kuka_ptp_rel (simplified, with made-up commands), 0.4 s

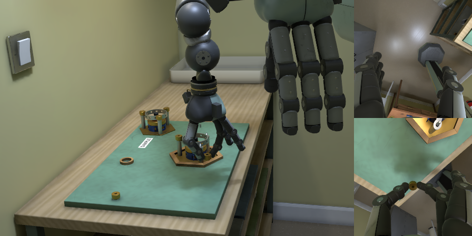R joints 88 29 -112 116 -70 -12 -31, 409 -113 99, 0 0 -100, -90 -44 0, 15, tips 0 -17 144, 23 84 142, 0 15 146, -23 85 142. L joints 0 130 4 126 -66 34 -135, 379 413 382, 0 0 -100, 0 -100 0, 126, tips 0 76 145, 23 -74 147, 0 -74 147, -23 -74 147. Torso joints 858. Base. Camera 543 924 540, -6 -95 -32, -99 9 -6

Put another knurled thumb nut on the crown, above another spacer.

R: PTP_REL {A1 2.55, A2 14.44, A3 -1.62, A4 4.28, A5 0.51, A6 0.46, A7 -10.31}
R: GRIP(0.0)
R: SET_index({index_x 0.0, index_y -4.0, index_z 2.0})
L: PTP_REL {A1 -0.06, A2 -0.11, A3 -0.14, A4 -0.05, A5 0.04, A6 -0.15, A7 -0.11}
